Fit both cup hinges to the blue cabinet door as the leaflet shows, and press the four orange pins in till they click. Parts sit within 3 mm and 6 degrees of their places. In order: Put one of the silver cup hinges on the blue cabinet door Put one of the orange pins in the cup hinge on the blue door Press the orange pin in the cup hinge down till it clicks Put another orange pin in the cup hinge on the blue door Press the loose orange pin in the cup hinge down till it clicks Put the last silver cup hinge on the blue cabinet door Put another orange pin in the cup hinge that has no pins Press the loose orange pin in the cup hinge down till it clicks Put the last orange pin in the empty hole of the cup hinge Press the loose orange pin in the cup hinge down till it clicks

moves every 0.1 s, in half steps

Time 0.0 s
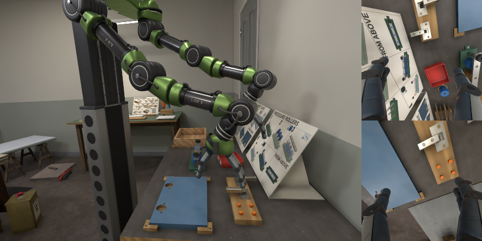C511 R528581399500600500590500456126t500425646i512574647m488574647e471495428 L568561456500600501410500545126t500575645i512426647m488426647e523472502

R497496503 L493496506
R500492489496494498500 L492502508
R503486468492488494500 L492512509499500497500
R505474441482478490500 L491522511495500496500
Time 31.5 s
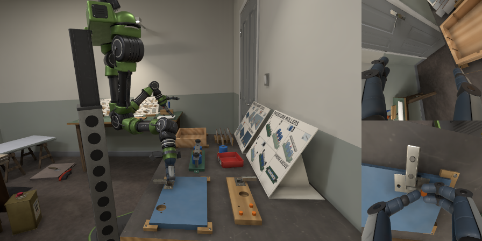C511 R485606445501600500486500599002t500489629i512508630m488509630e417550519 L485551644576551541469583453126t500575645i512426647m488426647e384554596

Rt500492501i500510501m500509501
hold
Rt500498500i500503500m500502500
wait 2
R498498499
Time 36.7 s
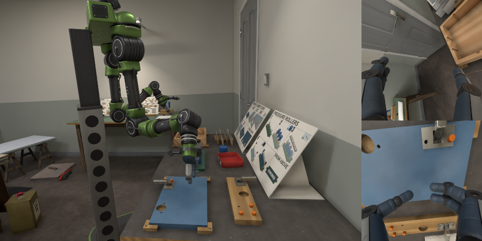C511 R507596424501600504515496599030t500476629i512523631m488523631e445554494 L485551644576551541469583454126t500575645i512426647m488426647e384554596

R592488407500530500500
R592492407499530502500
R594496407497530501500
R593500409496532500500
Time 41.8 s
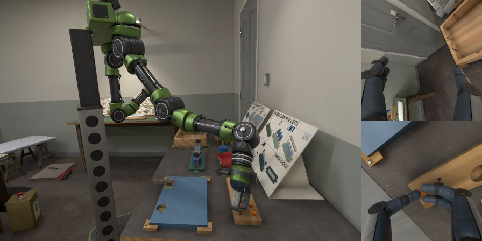C511 R541602389500600500554500584000t500490629i512507630m488508631e486531459 L485551644576551541469583454126t500575645i512426647m488426647e384554596

R440456544499508502500
R418460559499510502500
R399468574499512502500
R390474579499514502500
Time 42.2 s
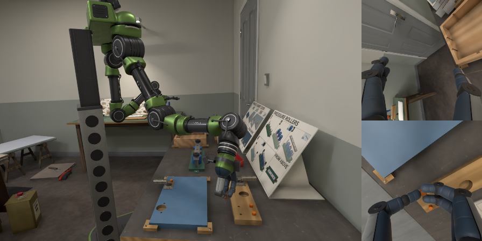C511 R530596398500600499558501581000t500490629i512507630m488508631e475541469 L485551644576551541469583454126t500575645i512426647m488426647e384554596

R386482584499514502500
R384486583500514500500
R383492585502514501500
R383496585502514501500
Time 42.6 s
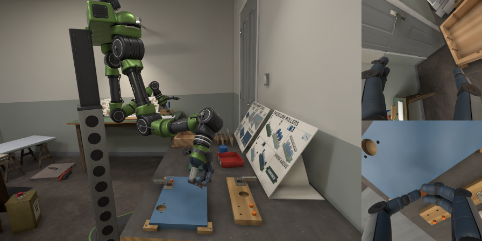C511 R511593411500600498564501576000t500490629i512507630m488508631e458550482 L485551644576551541469583454126t500575645i512426647m488426647e384554596

R383502585502514501500
R386508584502514501500
R393512576502512501500
R406516567502512501500
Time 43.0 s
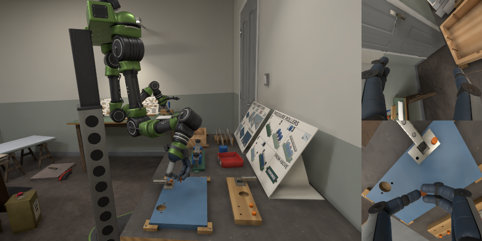C511 R492594425500600499570501571000t500490629i512507630m488508631e442554496 L485551644576551541469583454126t500575645i512426647m488426647e384554596

R430520551
R453524534502506501500
R472518519
hold
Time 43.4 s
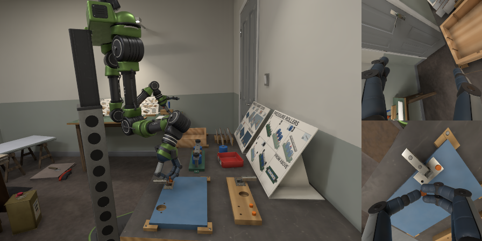C511 R483598433500600500573500568000t500490629i512507630m488508631e434554504 L485551644576551541469583454126t500575645i512426647m488426647e384554596

hold
hold
hold
R500510500
R500520500
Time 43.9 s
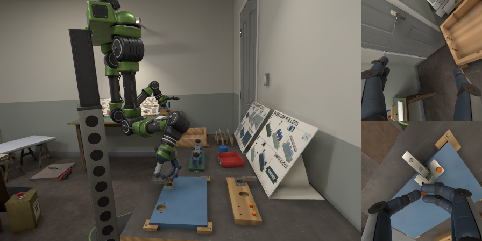C511 R482598433499600500573500568000t500490629i512507630m488508631e434554504 L485551644576551541469583454126t500575645i512426647m488426647e384554596

R500526500
R499524502
R497520501
R497516501
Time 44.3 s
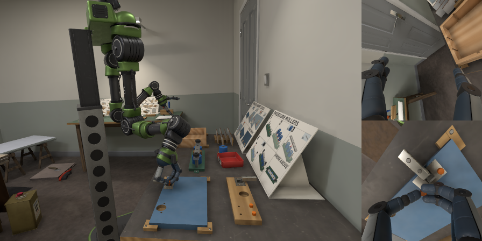C511 R483602433499600500573500568000t500490629i512507630m488508631e434554504 L485551644576551541469583454126t500575645i512426647m488426647e384554596

R498512499
R498508499
R498508499
R498508499
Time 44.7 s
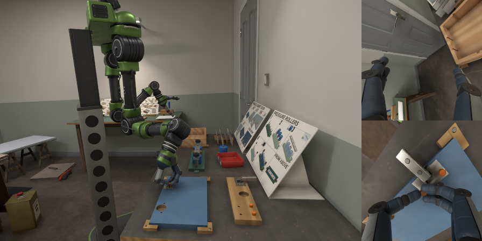C511 R483604433499600500573500568000t500490629i512507630m488508631e434554504 L485551644576551541469583454126t500575645i512426647m488426647e384554596

R497510501
R497510501
R497508501501500498500
hold
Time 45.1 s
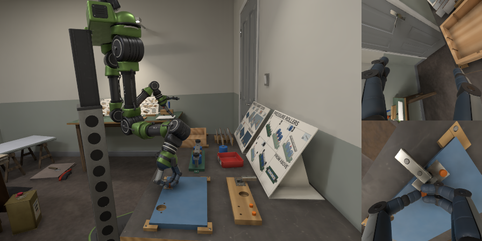C511 R483605433500600500573500568000t500491628i512507630m488508630e433554505 L485551644576551541469583453126t500575645i512426647m488426647e384554596

hold
hold
Ri500499500m500499499
R498502499t500497501i500504501m500503500
R498500499t500493501i500508501m500508500
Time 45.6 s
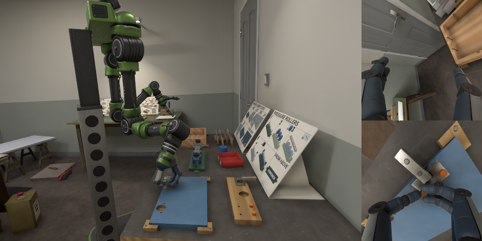C511 R483606433500600500573500568000t500491628i512507630m488508630e433554505 L485551644576551541469583453126t500575645i512426647m488426647e384554596

R498496499t500492502i500509501m500508501
R498488499t500493501i500509501m500508501
R498478499t500497500i500504500m500504500
R501478503
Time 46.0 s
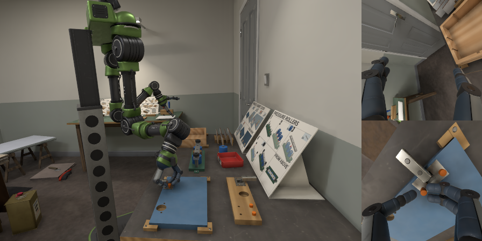C511 R483605433500600500573500568017t500482630i512517631m488517631e433554505 L485551644576551541469583454126t500575645i512426647m488426647e384554596

R504482506
hold
hold
hold
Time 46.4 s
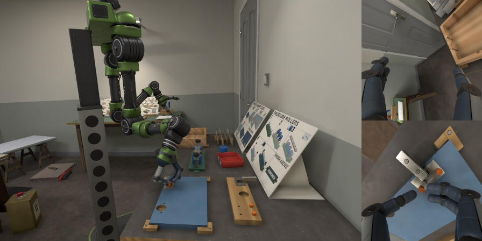C511 R483602434500600500573500568017t500482629i512517631m488517630e434554504 L485551644576551541469583454126t500575645i512426647m488426647e384554596

Rm500499500
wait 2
Rt500505500i500495500m500495500
hold
Rt500505500i500495500m500495500
Rt500505500i500495500m500495500
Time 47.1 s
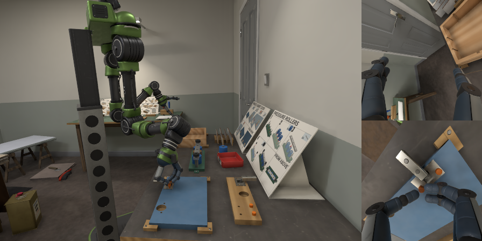C511 R483602434500600500573500568008t500487629i512512631m488512630e434554504 L485551644576551541469583454126t500575645i512426647m488426647e384554596

Rt500505500i500495500m500495500
Rt500505500i500495500m500495500
Rt500505500i500495500m500495500
Rt500502499i500498499m500499499
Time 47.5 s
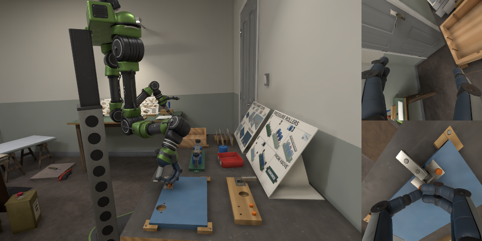C511 R483602434500600500573500568000t500493629i512506631m488506631e434554504 L485551644576551541469583454126t500575645i512426647m488426647e384554596

R499502502t500507496i500494497m500495497
R498508504t500513491i500490494m500490494
R498514504t500516487i500487492m500487492
R499516502t500513489m500488493
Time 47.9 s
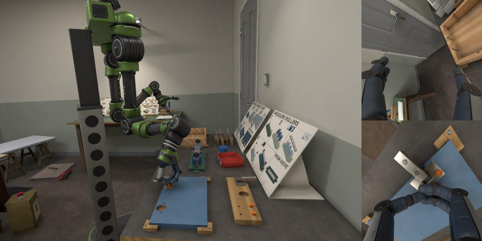C511 R483604434500600500573500568000t500499625i512502628m488502628e433554505 L485551644576551541469583454126t500575645i512426647m488426647e384554596

R498516499t500510493i500490495m500490495
R497516497i500491495
R495520496m500492496
R494522498t500507496i500493496m500493497
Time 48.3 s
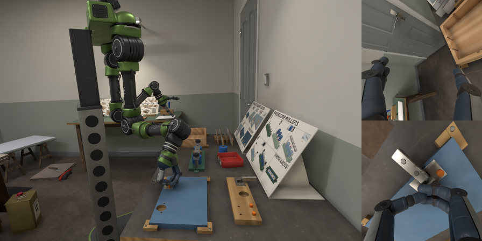C511 R483606434501600500573500568000t500501624i512502628m488502628e433554505 L485551644576551541469583453126t500575645i512426647m488426647e384554596

R494526498t500506497
R496528498t500506497
R496530498i500492496
R496528498t500508496i500491496m500491496
